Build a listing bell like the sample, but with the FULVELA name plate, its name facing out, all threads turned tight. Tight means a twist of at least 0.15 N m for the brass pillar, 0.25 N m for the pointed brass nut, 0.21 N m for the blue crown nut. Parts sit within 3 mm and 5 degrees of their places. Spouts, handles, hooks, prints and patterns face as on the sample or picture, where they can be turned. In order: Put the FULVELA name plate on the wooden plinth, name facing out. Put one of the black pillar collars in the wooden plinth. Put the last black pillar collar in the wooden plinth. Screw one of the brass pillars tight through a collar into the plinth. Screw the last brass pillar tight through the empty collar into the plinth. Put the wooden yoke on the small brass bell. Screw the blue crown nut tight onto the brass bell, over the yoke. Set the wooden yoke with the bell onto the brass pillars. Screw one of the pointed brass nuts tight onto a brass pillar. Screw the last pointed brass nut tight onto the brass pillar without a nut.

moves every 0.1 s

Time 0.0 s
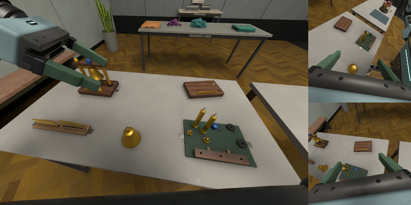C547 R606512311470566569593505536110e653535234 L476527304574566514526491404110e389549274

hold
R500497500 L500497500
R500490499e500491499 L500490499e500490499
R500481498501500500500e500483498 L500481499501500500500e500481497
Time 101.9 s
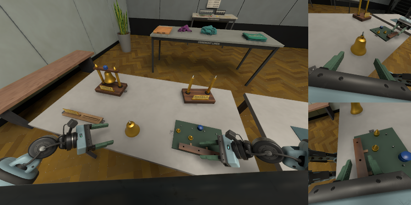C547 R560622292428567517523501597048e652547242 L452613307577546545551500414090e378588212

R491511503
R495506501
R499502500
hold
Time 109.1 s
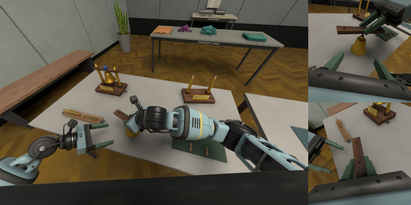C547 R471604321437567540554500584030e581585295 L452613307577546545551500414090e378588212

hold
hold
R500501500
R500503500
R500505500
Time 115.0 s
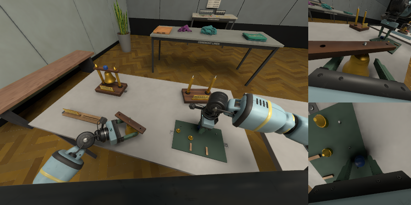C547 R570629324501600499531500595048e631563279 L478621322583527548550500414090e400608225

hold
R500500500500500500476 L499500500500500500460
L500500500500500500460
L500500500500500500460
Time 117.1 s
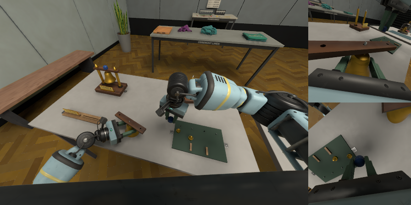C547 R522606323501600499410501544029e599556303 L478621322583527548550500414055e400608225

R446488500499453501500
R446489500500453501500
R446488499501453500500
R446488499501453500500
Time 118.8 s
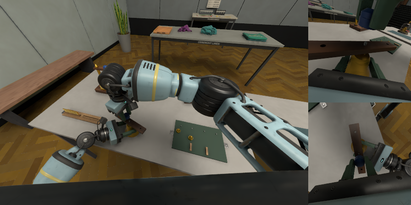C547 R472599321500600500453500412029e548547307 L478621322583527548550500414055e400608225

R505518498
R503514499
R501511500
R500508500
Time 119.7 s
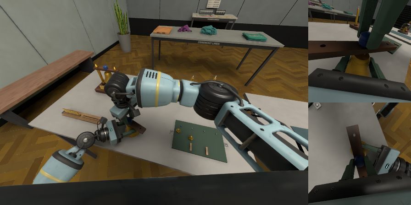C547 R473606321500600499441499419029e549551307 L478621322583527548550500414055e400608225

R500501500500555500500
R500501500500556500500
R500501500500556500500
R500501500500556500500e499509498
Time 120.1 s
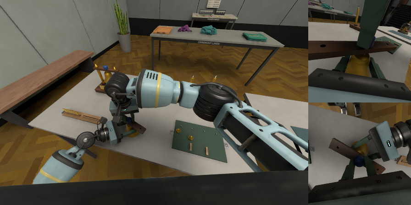C547 R473606321500600500401500488029e549552307 L478621322583527548550500414055e400608225

R500501500500556500500
R500501500499556500500
R500501500499556500500
R500501500500555500500
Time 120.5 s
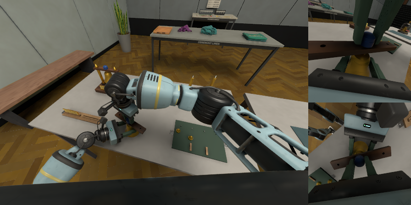C547 R474606321500600500425500566029e549556306 L478621322583527548550500414055e400608226

R500501500500555500500
R500501500499556500500e498511497
R500501500499556500500
R500501501500555500500
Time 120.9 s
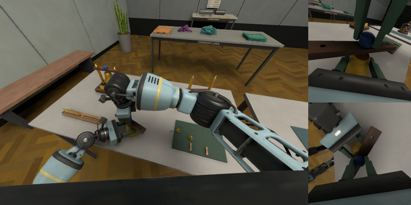C547 R474606321500600500498500600029e549559305 L478621322583527548550500414055e400608225

R500501501499555500500
R500501501499556500500
R500501501500556500500e497512495
R500501501500556500500
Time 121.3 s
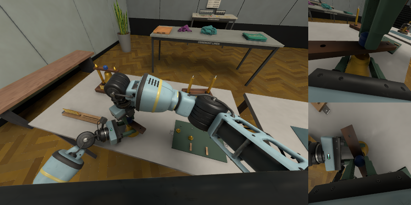C547 R474606321500600500572500569029e548563304 L478621322583527548550500414055e400608226

R500501501499555500500
R500501501499555501500
R500501501500556500500
R500501501500556500500e495514493
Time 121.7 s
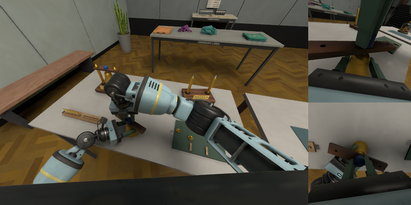C547 R473606320500600499600500494029e546567302 L478621322583527548550500414055e400608225

R500501501500556500500
R500501501500555500500
R500501501500555501500
R500501501500554500500
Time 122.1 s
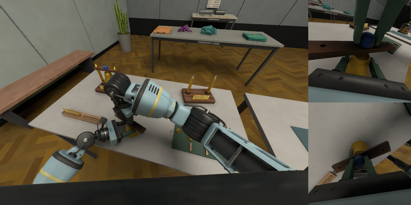C547 R473606320500600499563500422029e544573299 L478621322583527548550500414055e400608225

R500501501500544500500e498505497
R500501501500528500510e504495504
R500501501500494500509e512478514
R500500501500462500500e516464519
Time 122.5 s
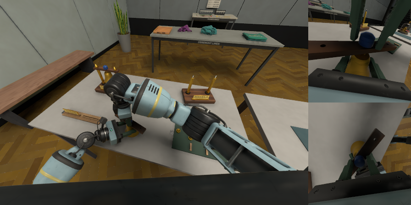C547 R473606320500600499532499405039e545570300 L478620322583527548550500414055e400608225

R501499500500448500500
R501499500500445500500
R500500499500445501500
R500500500500445501500
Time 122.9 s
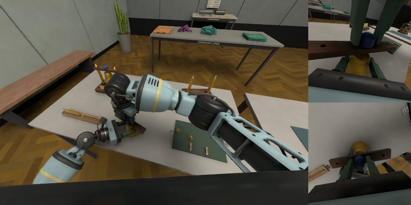C547 R473606321500600500591500458038e548561305 L478621322583527548550500414055e400608225

R500500500500445500500
R500500500500445500500
R500500500500445500500
R500500500500445500500
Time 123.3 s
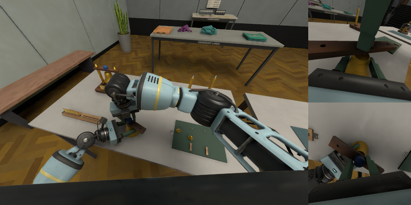C547 R474606321500600499592500538038e549557306 L478621322583527548550500414055e400608225

R500499501500445500500
R500500500500445500500
R499500500500445501500
R500500500500445501500
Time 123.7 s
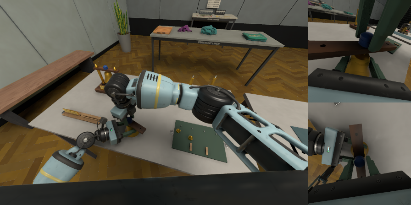C547 R473606321500600499534501594038e549554307 L478621322583527548550500414055e400608225

R500500500500445500500
R500500500500445500500
R500500500500445500500
R500500500500445500500
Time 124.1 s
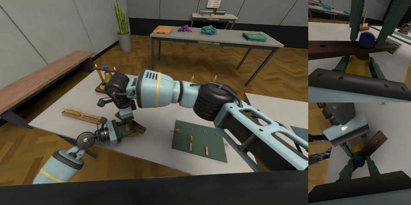C547 R474606321500600499453501588038e549551307 L478621322583527548550500414055e400608225

R500500500500445500500
R500500499500445500500
R500500499500445501500
R500500500500445501500
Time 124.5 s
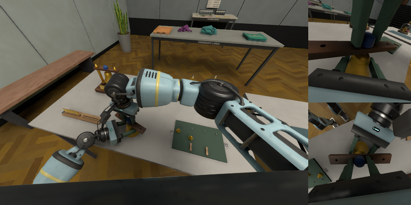C547 R474606321500600499403500525038e550549308 L478621322583527548550500414055e400608225

R500500501500445500500
R500500500500445500500
R500500500500444500500
R500500500501445500500
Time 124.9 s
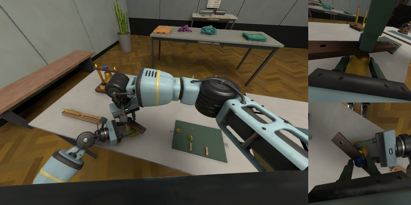C547 R474606321500600499416499445038e550547308 L478621322583527548550500414055e400608225

R500500500501448500500
R500500500500454500500
R500500500500472500500
hold
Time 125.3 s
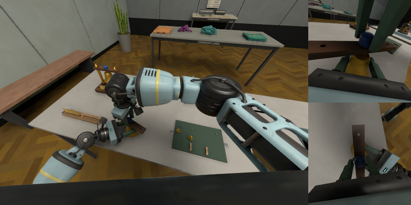C547 R474606321500600500465500406038e550546308 L478621322583527548550500414055e400608225

hold
hold
R500499500500523500488
R500500500500546500500
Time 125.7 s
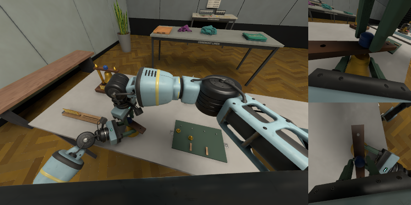C547 R474606321500600500454500411034e550546308 L478621322583527548550500414055e400608225

R500500500499555500500
R500500500499555500500
R500501500500555500500
R500501500500555500500
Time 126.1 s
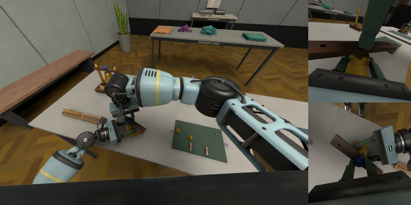C547 R474606321500600500403500474029e549547308 L478621322583527548550500414055e400608225

R500500500500555500500e500508499
R500500500500555500500
R500500500500555500500
R500500500500555500500
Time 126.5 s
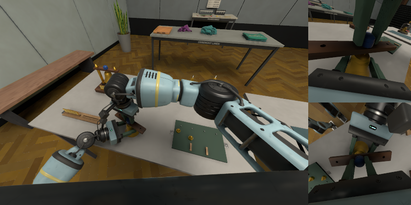C547 R473606321500600500416501554029e549550307 L478621322583527548550500414055e400608225

R500500500500556500500
R500500500500555500500
R500500500500555501500
R500500500500555501500
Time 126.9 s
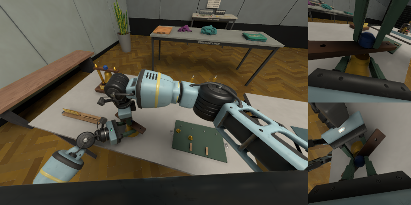C547 R474606321500600500472500596029e549552307 L478621322583527548550500414055e400608225

R500500500500555500500
R500501500500555500500
R500500500500555500500
R500500501500556500500
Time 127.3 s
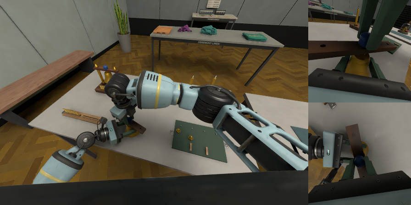C547 R474606321500600500561500579029e549554307 L478621322583527548550500414055e400608225

R500500501500556500500
R500500501500555500500e499510497
R500500500500555500500
R500501500500555500500
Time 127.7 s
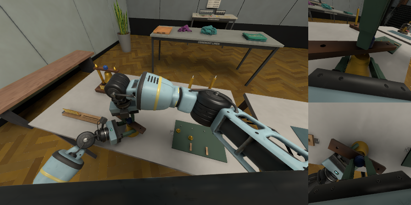C547 R473606321500600500600500508029e549558306 L478621322583527548550500414055e400608225

R500501500500555500500
R500501501500555500500
R500500501500555500500
R500500501500555500500
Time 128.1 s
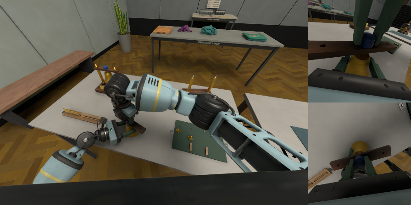C547 R473606321500600500573500432029e548561304 L478621322583527548550500414055e400608225

R500501501500552500500
R500501501500541501509
R500501501500504501500
R500500500500466500500
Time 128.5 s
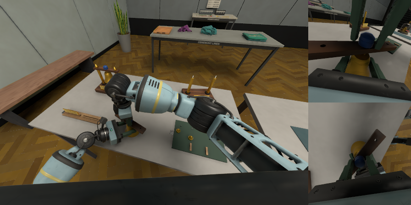C547 R473607321500600500534500406038e548564304 L478621322583527548550500414055e400608225

R500499500500448500500
R500500500500445500500
R500500500500445500500
R500500499500445500500
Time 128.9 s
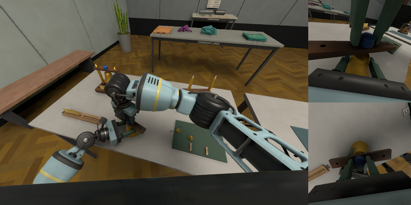C547 R473606321500600499591500459038e548559305 L478621322583527548550500414055e400608225

R500500500500445500500
R500500500500445500500
R500500500500445500500
R500500499500445501500
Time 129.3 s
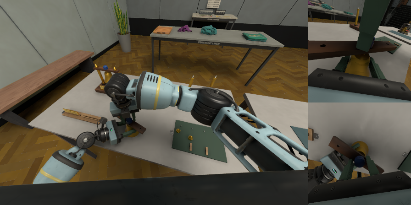C547 R473607321500600499592500539038e549556306 L478621322583527548550500414055e400608225

R500500500500445501500
R500500500500445500500
R500500500500445500500
R500499500500445500500
